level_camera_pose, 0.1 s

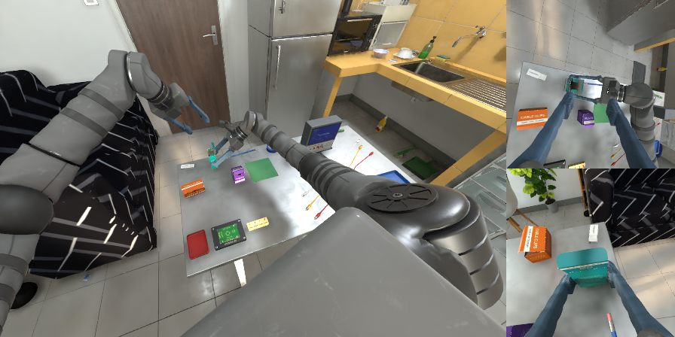R -183 587 581, -73 64 -24, -32 0 95, 51. L -203 365 538, 28 85 45, 85 -43 29, 60. Camera 624, 0 75 66, 100 0 0
R454647395427564476468500595051 L449591385528585545585457529060

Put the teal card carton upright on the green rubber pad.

R455645395427564476468500595047
